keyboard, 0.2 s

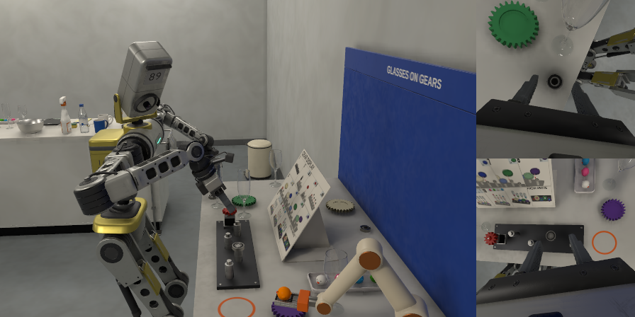R -41 536 1191, 48 87 14, 29 0 -96, 52. L -131 712 1797, 14 86 -48, -96 0 -28, 67. Base. Camera 769, -1 31 95, 100 2 0

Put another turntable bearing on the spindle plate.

L> d1 f19 s6
